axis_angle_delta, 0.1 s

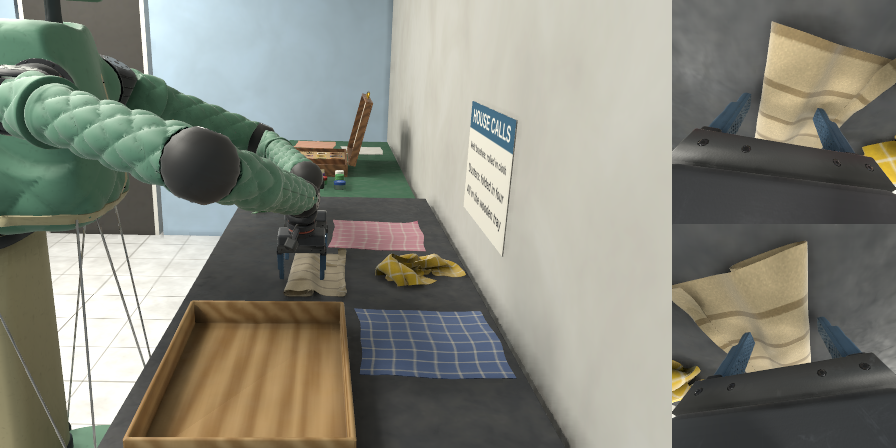R 640 -64 875, 0 21 -98, -100 -1 0, 88. L 641 69 875, 1 -21 -98, 100 1 0, 88. Base. Camera 720 -1458 1431, 0 96 -29, 100 0 2

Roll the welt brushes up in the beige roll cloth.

right position: -0.1 0.1 -0.7
left position: 0.0 0.0 -0.7; rotation: -0.28 -0.96 -0.05 0.1
base: 0.0 0.0 0.0
